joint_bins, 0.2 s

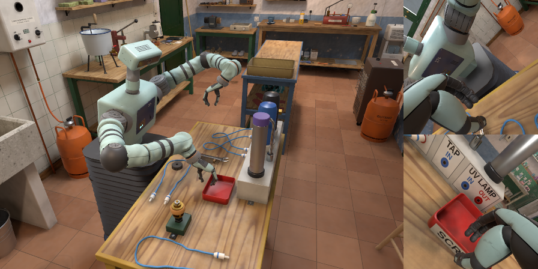R joints 87 79 -81 127 -150 78 -121, 502 -223 905, 0 0 -100, 100 -2 0, 29, tips 13 19 104, 18 61 105, 3 61 105. L joints 114 68 -82 97 -74 124 27, 413 163 1082, 4 -13 -99, 96 26 0, 23, tips 13 -22 104, 20 -57 105, 5 -57 105. Torso joints 191. Base. Camera 771 -1090 1662, -27 82 -50, 95 30 -2

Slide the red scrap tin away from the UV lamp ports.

122 125 125 127 120 125 133 94 128 128 128 128 128 128 128 128 128 128 128 128 128 128 128 128 72 128 128 128 128 128 128 128 128 128 128 128 128 128
